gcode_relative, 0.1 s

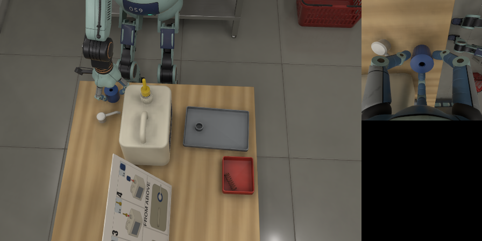R 471 -27 46, -1 0 -100, -88 47 1, 53, tips 0 -35 146, 29 17 146, -30 17 146. Camera 1185 313 1310, -44 -6 -89, -12 99 -1

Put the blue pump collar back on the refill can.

G91 G1 X0.0 Y0.0 Z0.0 A0.0 B0.0 C0.0 S48.3
M100 (thumb) 0.0 -4.9 2.2
M100 (index) 7.2 4.4 1.5
M100 (middle) -6.9 4.0 2.2
